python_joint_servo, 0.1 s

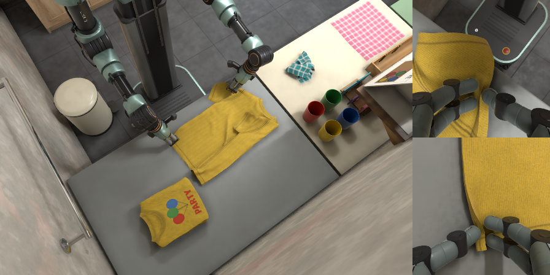R joints -9 1 94 18 -78 -5, 393 -179 16, 13 29 -95, 99 2 14, 4, tips 0 -9 140, 12 11 143, -12 12 143. L joints -4 -1 89 18 -96 -57, 341 162 17, -20 -31 -93, -56 81 -15, 4, tips 0 9 140, 12 -11 143, -12 -11 143. Torso joints 848. Base. Camera 813 -303 1197, -27 19 -94, 56 83 1
right.servo_j([-0.158, 0.024, 1.644, 0.320, -1.355, -0.085])
right.gripper.move(0.004)
right.move_thumb(0.000, -0.009, 0.140)
right.move_index(0.012, 0.011, 0.143)
right.move_middle(-0.012, 0.012, 0.143)
left.servo_j([-0.075, -0.010, 1.548, 0.307, -1.682, -0.989])
left.gripper.move(0.004)
left.move_thumb(0.000, 0.009, 0.140)
left.move_index(0.012, -0.011, 0.143)
left.move_middle(-0.012, -0.011, 0.143)
torso.move(0.848)
base.move(0.000, 0.000, 0.000)

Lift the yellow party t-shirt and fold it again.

right.servo_j([-0.153, 0.020, 1.636, 0.317, -1.352, -0.087])
right.gripper.move(0.000)
right.move_thumb(0.000, 0.002, 0.136)
right.move_index(0.012, 0.000, 0.140)
right.move_middle(-0.012, 0.001, 0.140)
left.servo_j([-0.072, -0.015, 1.543, 0.302, -1.679, -0.990])
left.gripper.move(0.000)
left.move_thumb(0.000, -0.004, 0.135)
left.move_index(0.012, 0.000, 0.139)
left.move_middle(-0.012, 0.002, 0.139)
